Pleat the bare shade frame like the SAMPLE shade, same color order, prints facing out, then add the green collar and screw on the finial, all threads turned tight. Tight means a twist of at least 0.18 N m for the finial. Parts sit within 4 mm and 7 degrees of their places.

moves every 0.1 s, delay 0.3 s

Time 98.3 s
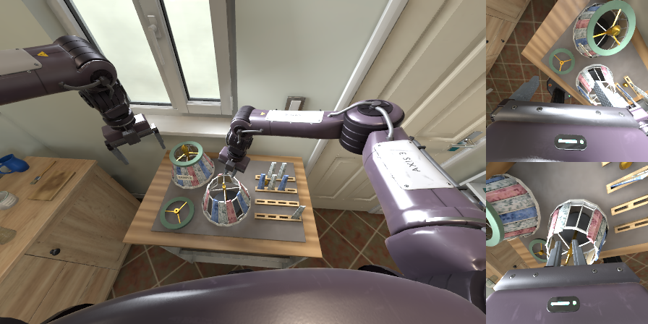C551 R492646351480598502584519450020e568555315 L417605342500600500581500558110e392521273

R556508506495534494500
R556509505496535494500
R555509504497535494500e518504493
R555511503498531494500e518503492
R553511502499525495500e518504492
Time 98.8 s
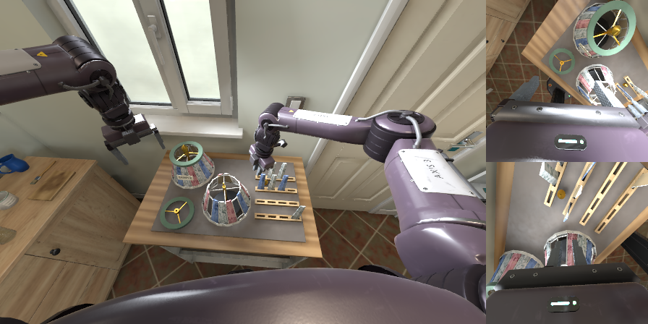C551 R522651356492600501535504407020e583559310 L417605342500600500581500558110e392521273

R546511501499517497500e515505493
R536509501500510498500
R525512500500505499500
R515515499
R506515499
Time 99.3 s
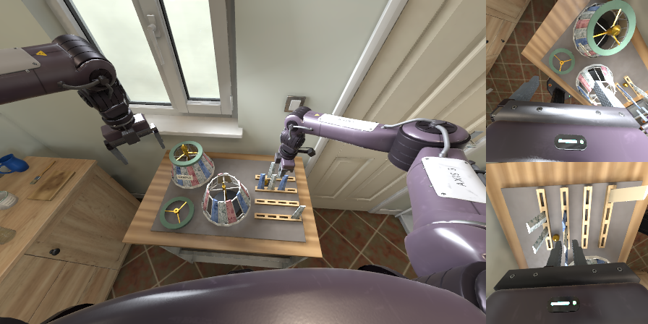C551 R548656357500600500494500400020e593560305 L417605342500600500581500558110e392521272

R501513499
R499507498
hold
R500499499
hold
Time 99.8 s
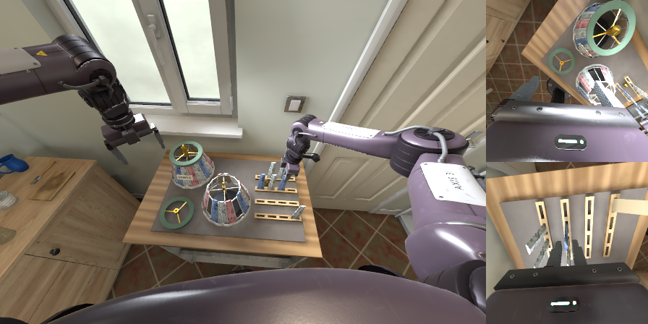C551 R552664357500600500493500400020e594563304 L417605342500600500581500558110e392521272

hold
hold
R499499499
R498499499
R499499499
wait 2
